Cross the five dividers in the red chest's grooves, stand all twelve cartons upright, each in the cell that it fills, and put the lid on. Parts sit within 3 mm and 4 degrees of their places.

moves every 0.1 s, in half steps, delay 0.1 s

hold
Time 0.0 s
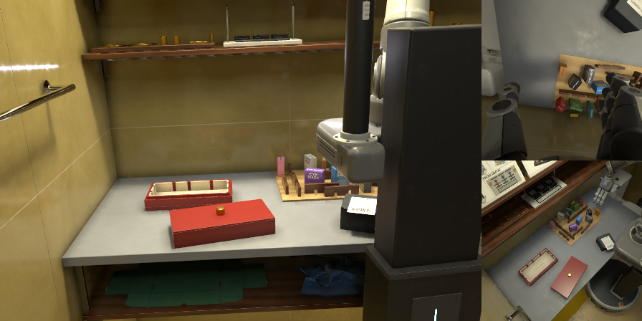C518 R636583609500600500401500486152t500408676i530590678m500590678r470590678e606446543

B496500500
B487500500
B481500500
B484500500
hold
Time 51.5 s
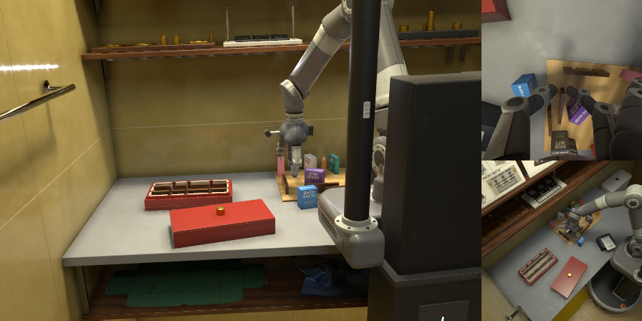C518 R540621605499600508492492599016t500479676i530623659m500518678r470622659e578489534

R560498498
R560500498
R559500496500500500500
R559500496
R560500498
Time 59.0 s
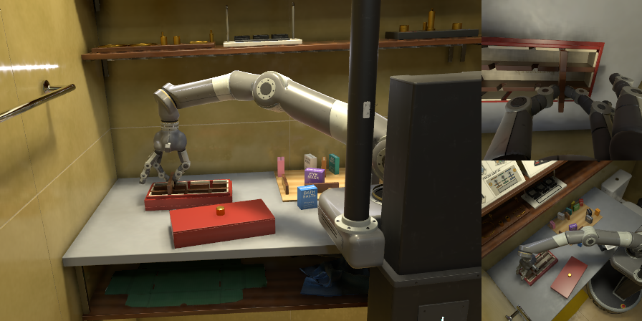C518 R432626608493600506400493497004t500485675i530595676m500513677r470594676e521546553

R500504497496500501500
R501508504492500499500
R499516506492500499500
R500516503493500501500
R501516502
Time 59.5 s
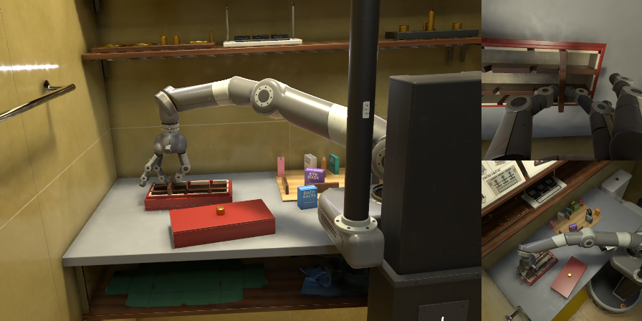C518 R432629608493600501400493498004t500485675i530595676m500513677r470594676e520551554

R501520502
R500524500
R500524500
R501516502
hold
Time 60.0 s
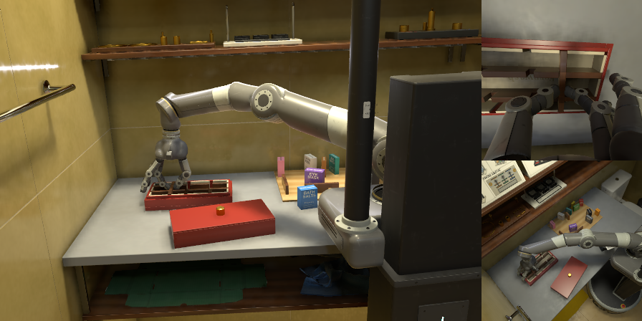C518 R432634608493600500400493498004t500485675i530595676m500513677r470594676e519554555

hold
R500498500t500517492i500499500m500472486
Rt500506498i500499500m500490496
R500498500t500499500i500501500m500501500
Rt500498500i500501500m500502500
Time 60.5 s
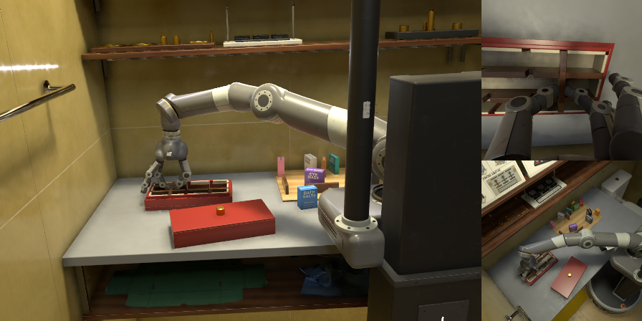C518 R432634608493600500400493498006t500485675i530594676m500513678r470594676e519555555

Rt500497500m500503500
hold
Rt500498500
Ri500502499m500502500r500502499
R500496500t500498500i500515492r500515492
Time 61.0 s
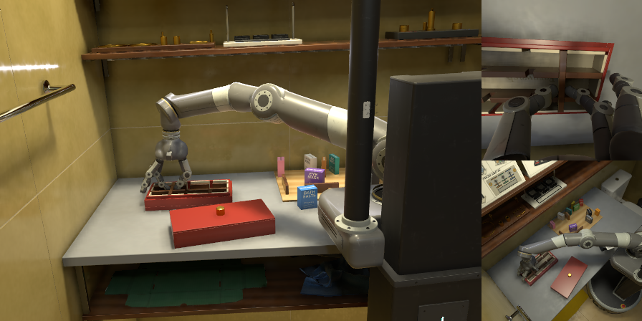C518 R432634608493600500400493498012t500481676i530596676m500517678r470594676e519555555

R502478499i500517491r500520489
R504458499t500497500i500516490m500503500r500522486
R524448501500506500500i500514490r500516489
R545450502499514498500i500512491r500511491
R564458502500520500500i500510492e561406515
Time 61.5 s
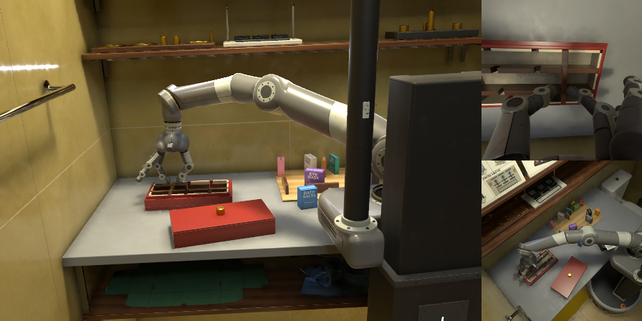C518 R435626608493600500400493501018t500478676i530617663m500520678r470620661e522548555

R577476502500524500500t500499500r500502498e574406515
R588488500500526500500
R601496500497530500500r500503497
R608498500497534500500r500505496
R613500503499534498500
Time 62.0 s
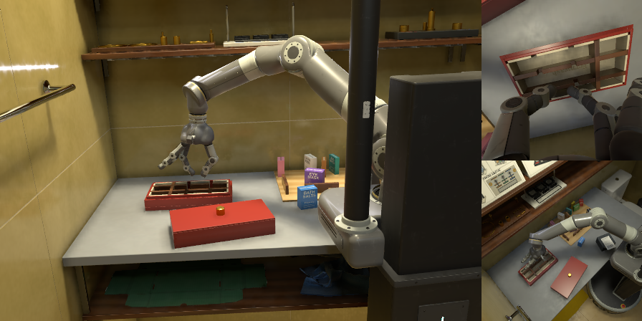C518 R459621608493600502404493526020t500477676i530624658m500520678r470620661e541523557

R614500500499534498500
R614500500499536498500r500504496
R615498502499536498500
R613498503499534498500
R613498503499534498500r500504496
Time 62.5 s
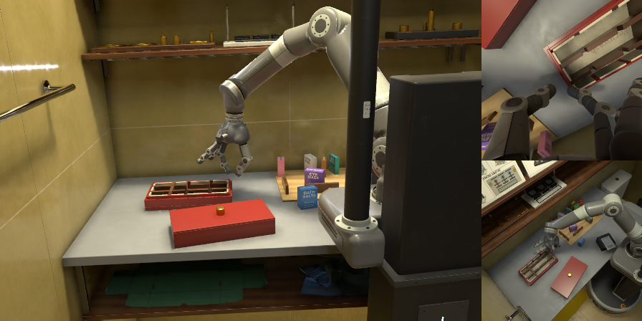C518 R490621608493600504418492557020t500477676i530624658m500520678r470622659e559505551

R613500503499534498500r500503497
R612500501499534498500
R612500501499536498500
R612498501500536500500
R613498503502534499500
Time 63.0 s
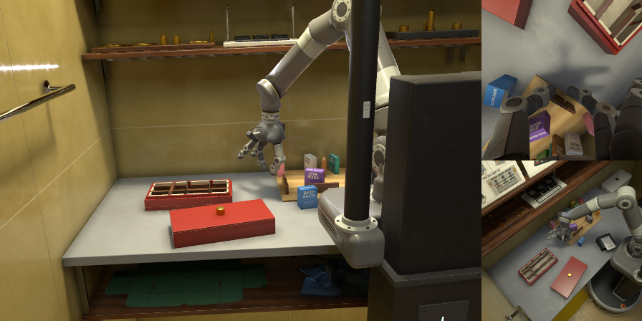C518 R521621609495600506442492581020t500477676i530624658m500520678r470621660e573495542

R612498504500534497500r500503497
R611500503499534498500
R611500503499534498500
R613500503499534498500r500503497
R612500501500534500500
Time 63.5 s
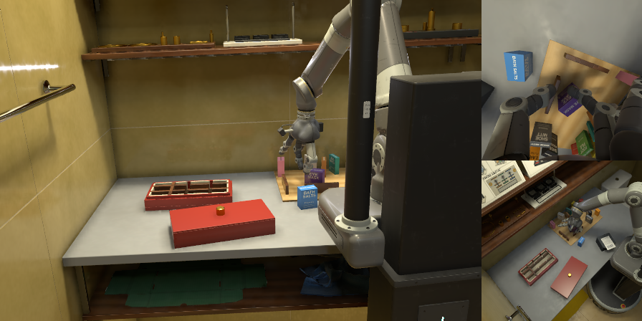C518 R552620609498600507471492595020t500477676i530624658m500520678r470620661e583489534

R601504500500532500500r500503497
R588504503499528498500r500503497
R564504502499520498500r500503497
R542504501500512497500r500503497
R521502501500506497500r500503497
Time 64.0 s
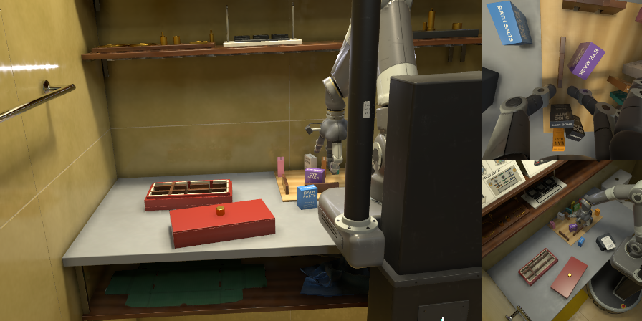C518 R576621609499600507496493600020t500477676i530624658m500520678r470617664e589487531

R506500501500502500500r500504496
hold
Rr500506495
R499502498
R499516498
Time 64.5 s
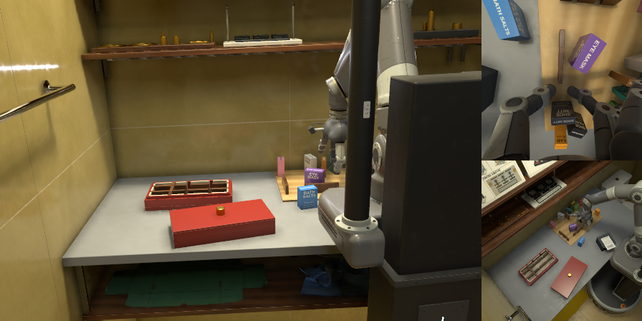C518 R577621609500600508498492600020t500477676i530624658m500520678r470616664e590487531

R500534500r500505496
R498552501r500505496
R498560501t500503500m500497500r500506494
R500550500502500499500t500505500m500495500
R502532499
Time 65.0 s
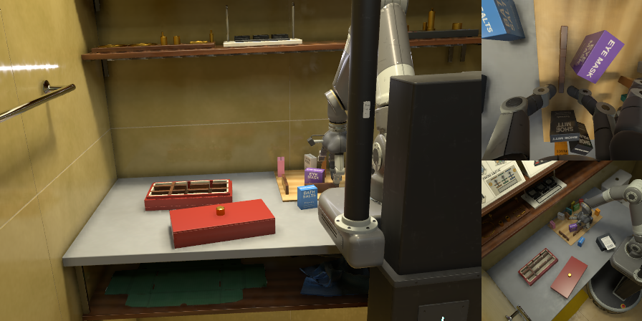C518 R577633610500600507497493600018t500478676i530624658m500519678r470621660e589490538

R502516499t500505500m500495500
R500506500500500500500t500505500m500495500
R500500500t500505500m500495500
Rt500503499m500495498
Rt500511495i500497502m500481491r500502498
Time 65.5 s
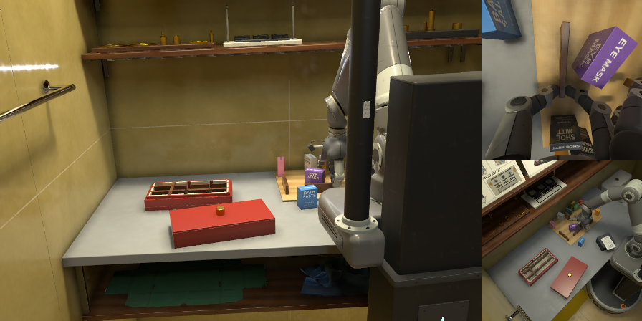C518 R577636609500600508497492600008t500484676i530624658m500515679r470619662e588492541

Rt500520490i500494505m500468482r500499501
R500498500t500522488i500491508m500465480r500495504
R500484500t500523488i500492506m500465480r500494504
R500466500t500522489i500494504r500493505
R500442500i500495503r500494504
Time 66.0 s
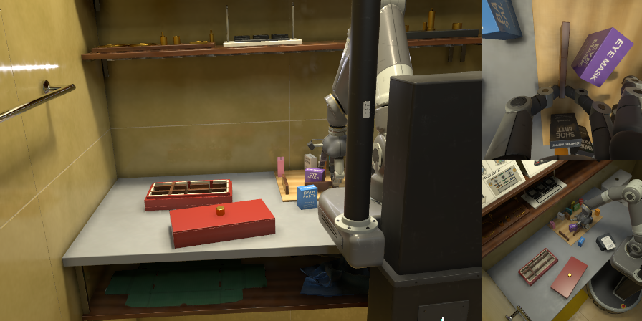C518 R577634610500600508497492600004t500486675i530613667m500513677r470613667e588492540

R500424500i500494504r500492505
R490412498500496500500i500493504
R478410495500492500500i500493504r500495503
R450436486497482500500r500495502
R420470480497470500500i500495502r500496502
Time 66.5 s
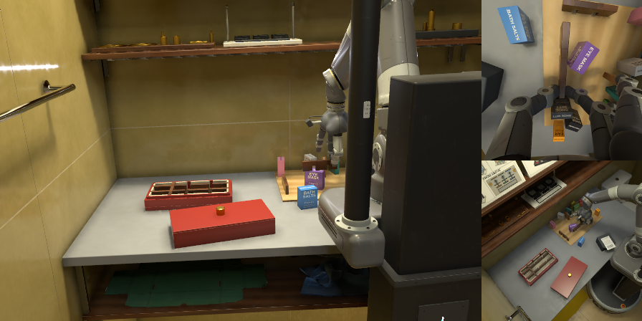C518 R574613609500600509493491599004t500486675i530603673m500513677r470604672e589485526

R405496479498464501500i500496502r500496502
R407506481500464500500i500496502r500495502
R411510482500464500500i500495502
R411510485498464501500
R410510488500464503500r500498501
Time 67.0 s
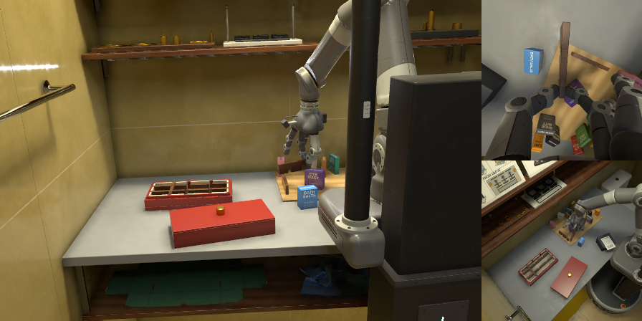C518 R549612603498600507460493591004t500486675i530596676m500513677r470596676e585485525

R411510492500464503500
R409510496498464501500
R408508501500466500500
R406508505501466502500e476524543
R404508509500464503500e474530547
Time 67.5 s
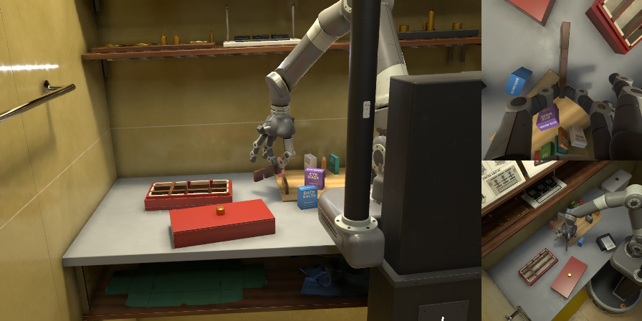C518 R523615603495600505432493573004t500486675i530595676m500513677r470595676e578489534

R402510513500464503500
R399510515500466503500
R397508517501466502500
R397508519500466500500
R397510519498468501500
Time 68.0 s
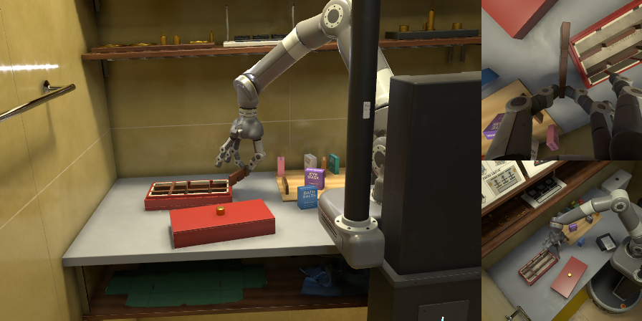C518 R496617607493600502412493546004t500486675i530595676m500513677r470595676e567499547

R396510521500468503500
R396508521501468502500
R398508521501470502500
R398508521501470502500
R400506523501472502500
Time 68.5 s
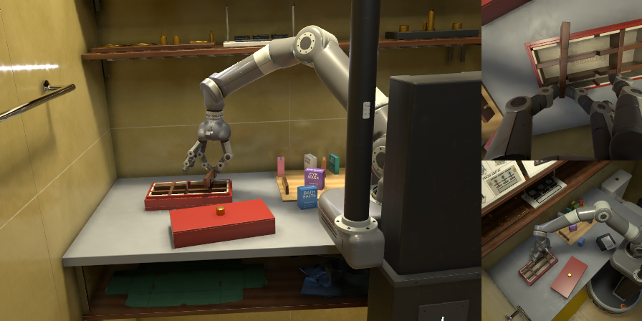C518 R467620613493600499402493518004t500486675i530595676m500513677r470595676e550517558

R408506521501474502500
R421506518501478502500
R446504513501486504500
R468504508501492504500
R487500506501496502500
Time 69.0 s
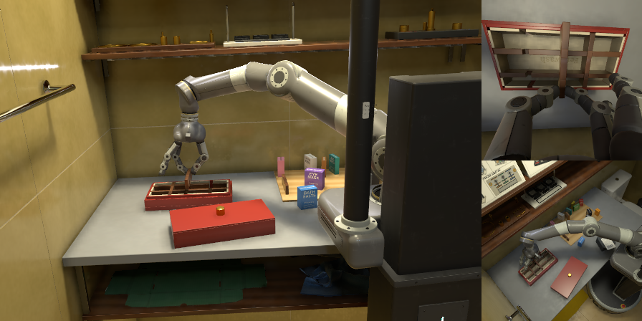C518 R447622617493600497400493498004t500486675i530595676m500513677r470595676e532540561

R494500502
hold
hold
hold
hold
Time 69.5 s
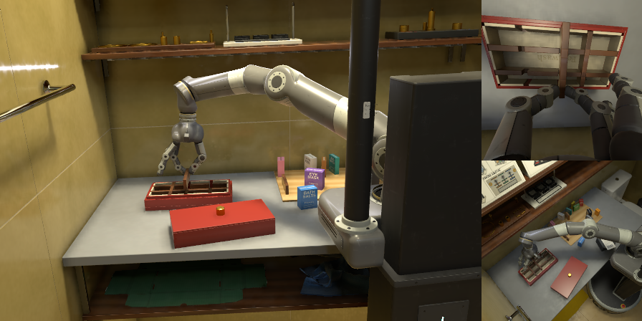C518 R446622618492600498400492497004t500486675i530595676m500513677r470595676e530543560

R500504497510500502500
R501510494517500505500
R502512493511500504500
R500514497
R500512500
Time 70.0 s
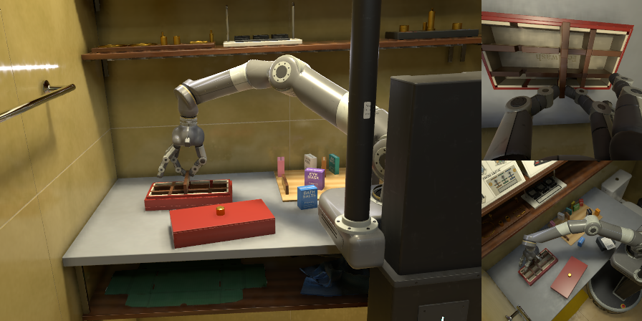C518 R446624617490599506401491496004t500486675i530595676m500513677r470595676e533536559

R502506496
R502506496496500501500
R500510503492500499500
R499518506492500499500
R500520503493500501500
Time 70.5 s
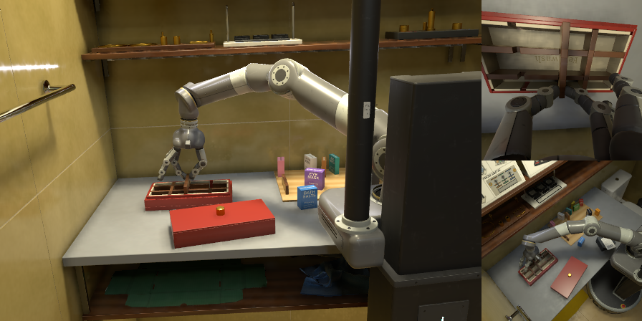C518 R446627617491600502400491497004t500486675i530595676m500513677r470595676e532539560

R501516502
R501514502
hold
R501502502
hold
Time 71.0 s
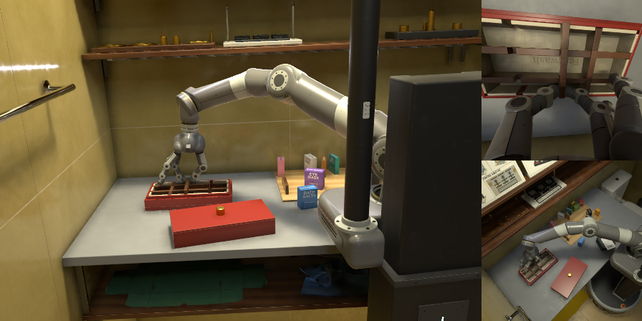C518 R446631617490600499401490497004t500486675i530595676m500513677r470595676e532543562

hold
R500498500t500516493m500472486
Rt500506498m500490496
Rt500499500m500501500
Rt500498500m500502500
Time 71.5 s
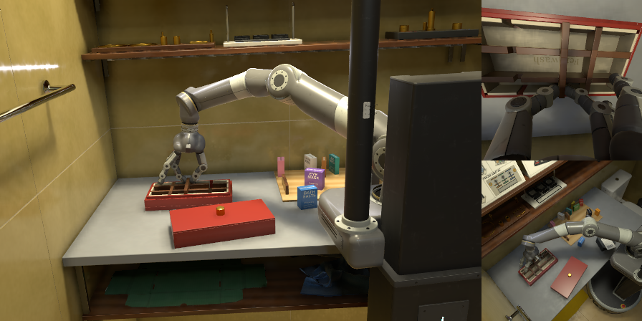C518 R446631617490600499401490497006t500485675i530595676m500514678r470595676e532543562

Rt500497500m500503500
hold
Rt500498499
Rt500498500i500510495m500501500r500510495
Rt500498500i500519489m500502500r500517491
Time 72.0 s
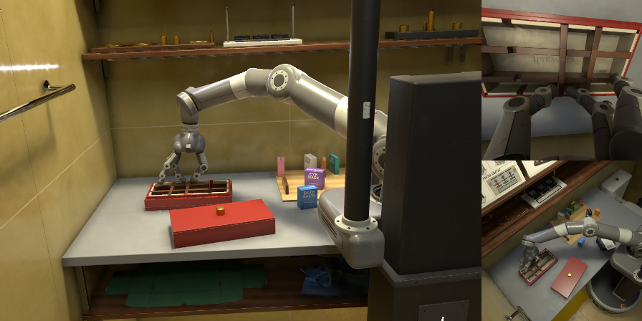C518 R446631617490600499401490497012t500482675i530595676m500517678r470595676e532543562

R500496500t500496501i500520488m500503500r500517490
R502482499i500519487r500516489
R507466499i500513490m500502500r500514490
R537464501502500499500r500511491
R569470503504500499500i500505496r500507494
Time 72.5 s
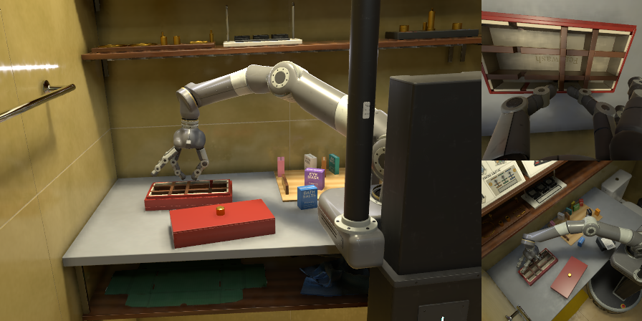C518 R447626617490600500401490497019t500478676i530621660m500520678r470620661e532541561

R592480502507500499500
R601488503507500499500
R602496502506500498500e577432496
R602498502504500499500e575440493
R603498503506500501500
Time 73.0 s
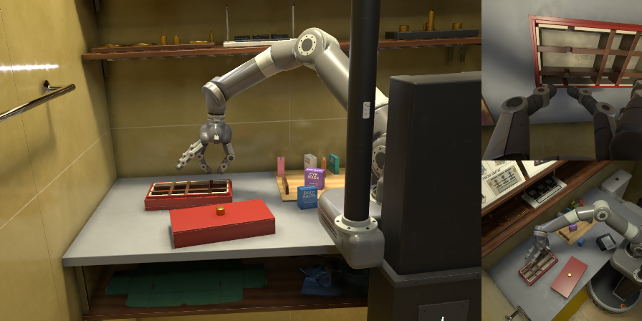C518 R473623618491599506400491496019t500478676i530625657m500520678r470624657e551519560

R602496502507500499500
R602498502506500498500
R602498505506502498500
R602498505506502498500
R602498502506500498500
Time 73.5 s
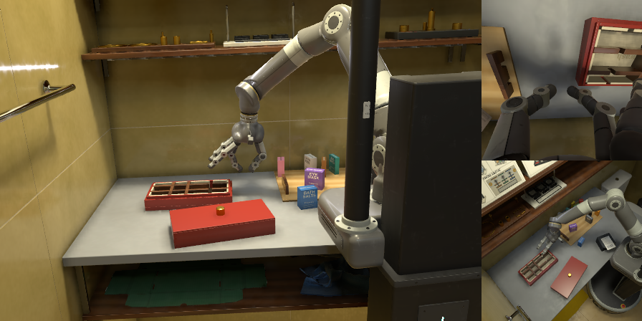C518 R501622619491599513400491496019t500478676i530625657m500520678r470624657e569504554

R602498502506500498500
R601498503507500499500
R589498505507500499500
R575498503
R554500503502500499500
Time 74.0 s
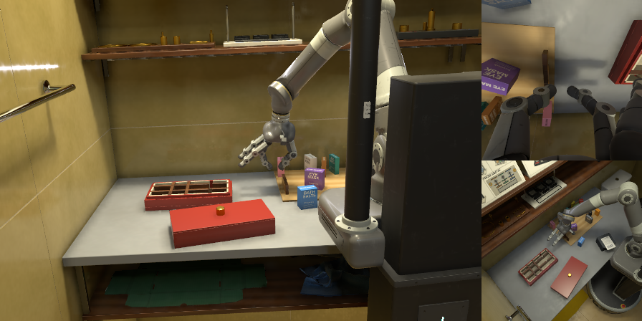C518 R527622619491598519400492495019t500478676i530625657m500520678r470624657e582495545

R534500501502500499500
R517500499502502499500
hold
hold
hold
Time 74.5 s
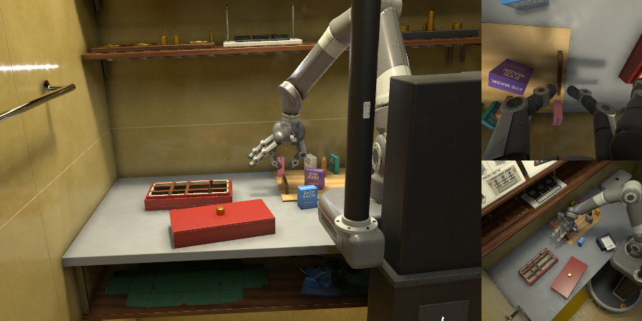C518 R534622619492597521400492496019t500478676i530625657m500520678r470624657e586493543

R501516502
R503536503
R503554503
R501560502t500504500m500496500
R500548500t500505500m500495500
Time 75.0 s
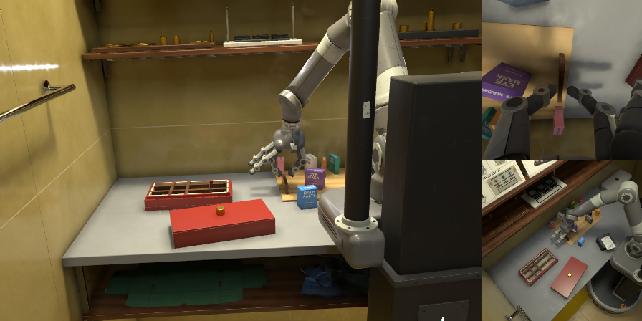C518 R534630620492598520400493496019t500478676i530625657m500520678r470624657e585496547

R500532500t500505500
R502516499t500505500m500495500
Rt500505500m500495500
Rt500502500m500495500
Rt500508497i500497502m500487495r500498502
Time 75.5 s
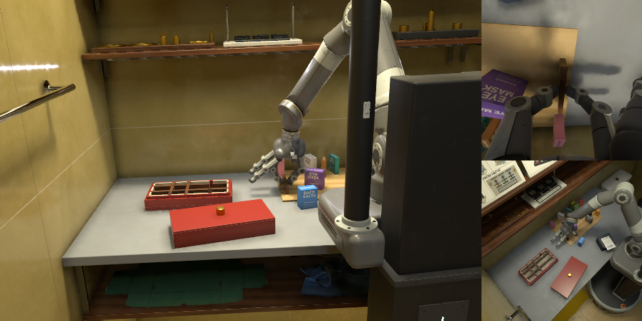C518 R534636620492598521400492496008t500484676i530625657m500515679r470624657e583499551

Rt500516492i500493506m500475487r500494505
Rt500524487i500493506m500465479r500493506
R500496500t500523488i500492506r500492506
R500482500t500523488i500492506m500465480r500492506
R498466501t500523489i500492506r500492506
